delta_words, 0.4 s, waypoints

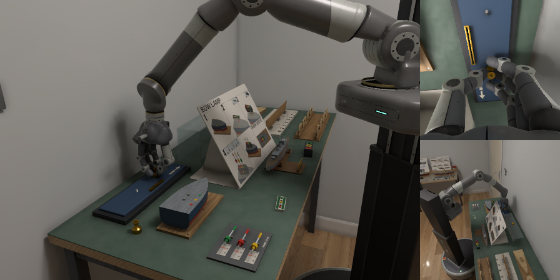R -192 478 1016, -6 100 3, -85 -7 52, 7, tips 0 -15 175, 30 1 174, 0 16 178, -30 1 175. Base. Camera 1334, -1 35 94, 100 2 0

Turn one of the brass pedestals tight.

R left 2 down 4 near 1 cw 49 close 7t500517493i500497499m500485495r500498499 B500500500
